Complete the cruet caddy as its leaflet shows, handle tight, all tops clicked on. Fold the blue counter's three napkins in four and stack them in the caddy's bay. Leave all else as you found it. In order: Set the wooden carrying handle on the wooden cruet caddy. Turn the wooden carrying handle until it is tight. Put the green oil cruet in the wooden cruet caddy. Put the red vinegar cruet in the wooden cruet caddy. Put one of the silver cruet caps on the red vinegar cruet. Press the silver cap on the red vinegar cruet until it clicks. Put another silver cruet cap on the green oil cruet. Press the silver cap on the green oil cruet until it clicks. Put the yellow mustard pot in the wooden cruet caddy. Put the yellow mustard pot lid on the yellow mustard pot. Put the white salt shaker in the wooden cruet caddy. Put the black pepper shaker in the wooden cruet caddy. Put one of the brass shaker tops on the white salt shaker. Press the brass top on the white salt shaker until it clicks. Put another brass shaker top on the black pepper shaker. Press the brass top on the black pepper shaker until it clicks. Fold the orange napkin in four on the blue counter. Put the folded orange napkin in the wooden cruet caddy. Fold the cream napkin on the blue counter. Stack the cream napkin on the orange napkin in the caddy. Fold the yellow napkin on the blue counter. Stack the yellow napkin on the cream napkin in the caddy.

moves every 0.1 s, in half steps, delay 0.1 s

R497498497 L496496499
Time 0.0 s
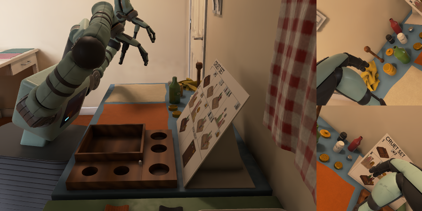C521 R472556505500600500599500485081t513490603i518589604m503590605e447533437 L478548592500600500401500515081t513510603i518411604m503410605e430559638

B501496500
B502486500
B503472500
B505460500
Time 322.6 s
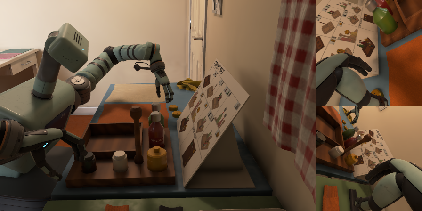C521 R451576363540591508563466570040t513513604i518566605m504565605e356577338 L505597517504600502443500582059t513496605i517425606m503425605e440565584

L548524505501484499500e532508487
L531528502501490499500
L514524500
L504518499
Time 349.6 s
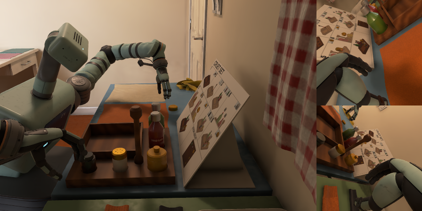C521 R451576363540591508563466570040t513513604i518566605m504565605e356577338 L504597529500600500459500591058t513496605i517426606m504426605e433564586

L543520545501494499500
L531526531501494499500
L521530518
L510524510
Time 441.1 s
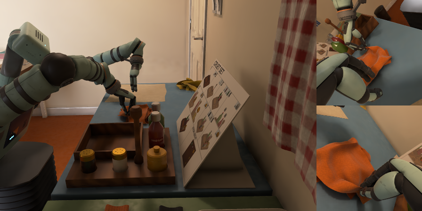C521 R465608506500600500596500528000t512533605i518542605m504542605e428544428 L467597553500600500500500600024t513479604i517443606m504443605e405578596

R518494504501480499500
R518492504500480500500
R517492503500480500500 L497498497
R517494503501480499500 L491498492500502500500
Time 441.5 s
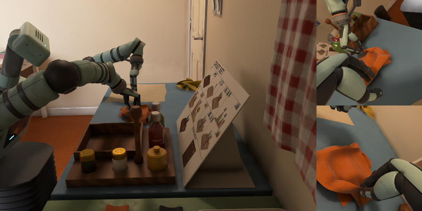C521 R470607507500600500591500542000t512533605i518542605m504542605e430548425 L467597553500600500500500600024t513479604i517443606m504443605e405578596

R517494503501480499500 L486500483500506500500
R517494503500480500500 L483504475500510500500
R517492503500480500500 L478504468500510500500
R517494503500482500500 L477504466500510500500
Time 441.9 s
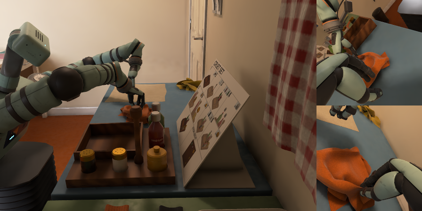C521 R474606508500600499583500556000t511533605i518542605m504542605e433553424 L465599549500600500505500600024t513479604i517443606m504443605e405579596

R516492504503482500500 L477504466500512500500
R514492505501482499500 L478506468500512500500
R514494503500484500500 L481506471500510500500
R510494501500488500500 L484502476500508500500
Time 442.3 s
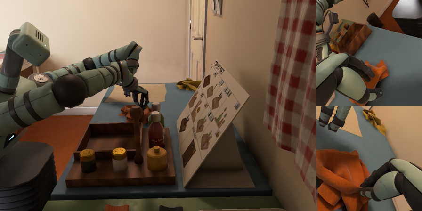C521 R478605510500600500574500567000t511533605i518542605m504542605e435557424 L460600541500600500513500599024t513479604i517443606m504443605e405580596

R504496499500492500500 L488500483500506500500
R501496499501496499500
hold
hold
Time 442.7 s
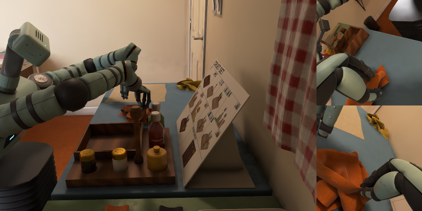C521 R480605510500600500571500571000t511533605i518542605m504542605e435559424 L459601539500600500517500599024t513479604i517443606m504443605e406580595

R506496500500498500500 L494502489500502500500t500498500i500502499m500502500
R517496503 L491506480t500497500i500504499m500501500
R524496504500496500500 L490508476500504500500t500491498i500508498m500503499
R526496505500496500500 L488510472t499500500i501500500m500501500
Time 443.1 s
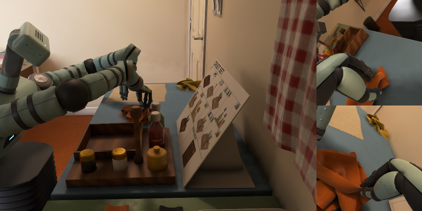C521 R483605511500600500570500572000t511533605i518542605m504542605e436561427 L458602536500600501518499598021t513477604i517445605m504444605e407581595

R527494507500496500500 L487510470500504500500t500493498i500503499m500503499
R526494505501496499500 L488508472500504500500t500503501i500496501m500499500
R521496504501496499500 L490508476500504500500m500499500
R514496503 L493506482
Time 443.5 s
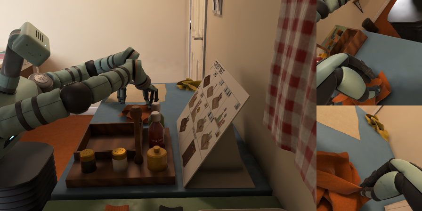C521 R489604513500600500567500574000t511533605i518542605m504542605e436565432 L456605530500600501521499598016t513474603i518447605m504445605e408583594

R507496501 L496500490
L496496496
hold
hold
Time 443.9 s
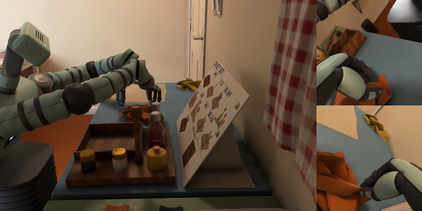C521 R491604513500600500567500575000t511533605i518542605m504542605e436565433 L455606529500600501522500598020t513477604i518444605m504444605e409584593

L493504496t500498500i500502500m500502500
L489512492500498500500t500495499i500503499m500501500
R496496499 L486516489499496499500t500498500i500502500
L483520489t500495499i500503499m500501500
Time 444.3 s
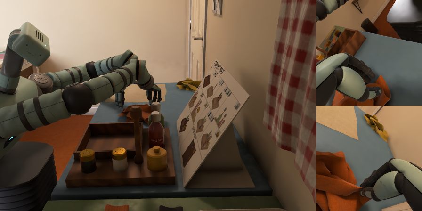C521 R491604513500600500567500574000t511533605i518542605m504542605e436565433 L454608528500600500521500598016t513474604i518446605m504445605e407585594

L487520490500498500500t501489497i500507498m500503499
L491520492t500499500i500501500m499500500
L497518492500498500500t500504501i500497501m500500501
L501516496
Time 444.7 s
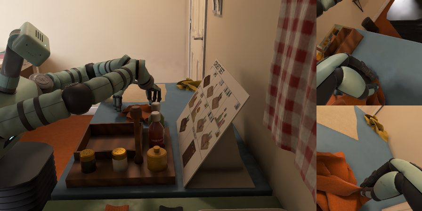C521 R491604513500600500567500574000t511533605i518542605m504542605e436565433 L452613526500600500519500598008t513469603i518450604m503447604e407587595

L501510499
L500506497
L499502499
L499500499
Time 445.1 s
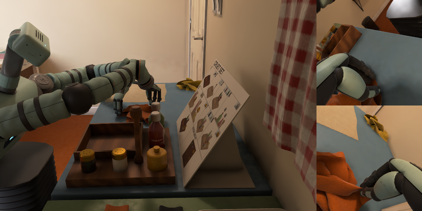C521 R491604513500600500567500574000t511533605i518542605m504542605e436565433 L452616526500600500519500598015t513474604i518446605m504447605e407588595

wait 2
Lt500498500i500502500m500502500
Lt500496500i500504500m500505500
R497496497 Li500504500
Lt500496500i500504500m500505500
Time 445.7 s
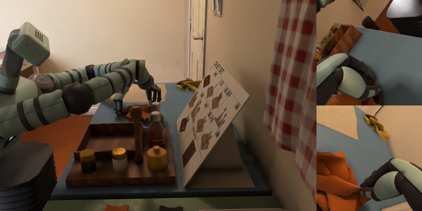C521 R491604513500600500567500574000t511533605i518542605m504542605e436565433 L452616525500600500519500598009t513472604i518449605m504451605e407589595

Lt500496500i500505500m500505500
Lt500496500i500505500m500505500
Lt500496500i500505500m500505500
Lt500495500i500505500m500505500
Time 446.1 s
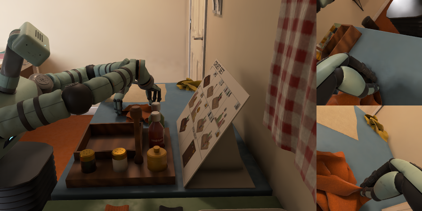C521 R491604513500600500567500574000t511533605i518542605m504542605e436565433 L452616525500600500519500598001t513469605i518454605m504456605e407589595

Lt500495500i500505500m500505500
Lt500494500i500506499m500505500
Lt500493499i500505498
Lt500491499
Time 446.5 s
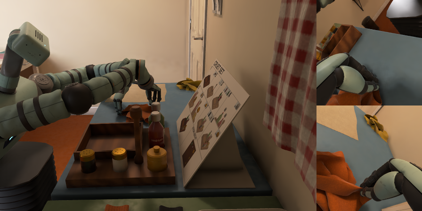C521 R491604513500600500567500574000t511533605i518542605m504542605e436565433 L452616525500600500519500598000t513467606i518460605m504460606e407588595

Lt500489496i499505498m500503498
Lt501482493i499510496m500505497
Lt503474489i498515493m501509495
hold
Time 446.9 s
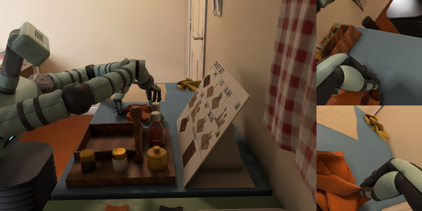C521 R491604513500600500567500574000t511533605i518542605m504542605e436565433 L452616526500600500519500598000t512463605i520462604m503461605e407589595

Lt503477490i495512494
hold
Lt504484492i497513493
hold
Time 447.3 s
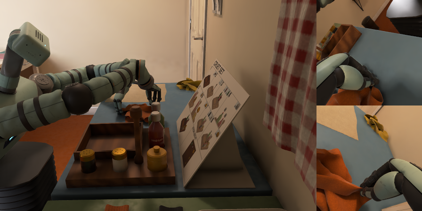C521 R491604513500600500567500574000t511533605i518542605m504542605e436565433 L452616525500600500519500598000t511456603i519462604m503464604e407589595

hold
Li497512494m501503498
hold
Lt504487494
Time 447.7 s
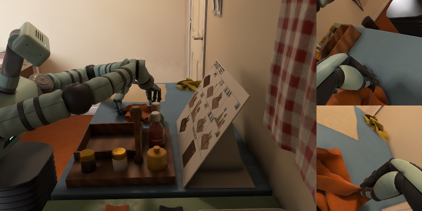C521 R491604513500600500567500574000t511533605i518542605m504542605e436565433 L452616526500600500519500598000t510454602i518462604m504468601e407589595

hold
L497494500
R494494494500502500500 L496486501500498500500
R491492494500504500500 L494478503500496500500
R491492494500504500500 L493472504500494500500
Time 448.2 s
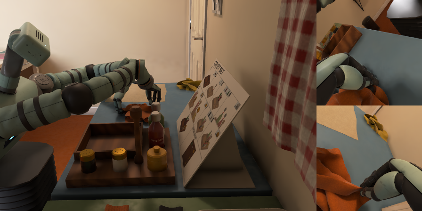C521 R490604513500600500568500573000t511533605i518542605m504542605e436564432 L452614526500600500517500598000t510454602i518462604m504468601e406587596

R491492494500504500500 L493470507500490500500
R490490493500506500500 L493474510500488500500
R487488490500508500500 L493478510500486500500
R487488490500508500500 L494480511500482500500
